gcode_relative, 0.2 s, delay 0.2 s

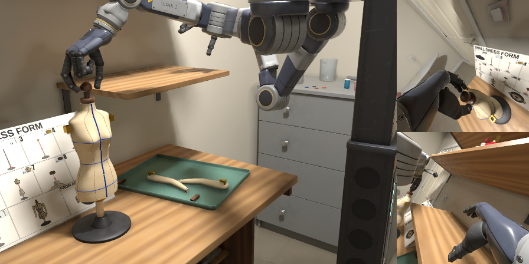R 484 -98 465, 38 55 -74, 57 49 66, 96, tips 15 -12 123, 21 106 124, 4 106 125, -13 107 122, -28 104 102. L 499 393 397, 0 0 -100, -45 -89 0, 37, tips 15 -21 125, 23 -73 126, 6 -73 126, -10 -40 66, -21 -39 60. Base. Camera -227 1043 560, 51 -81 -30, -85 -52 -3

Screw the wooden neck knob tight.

T2 G91 G1 X-0.3 Y-0.3 Z-0.1 A0.2 B0.1 C23.1 S37.3
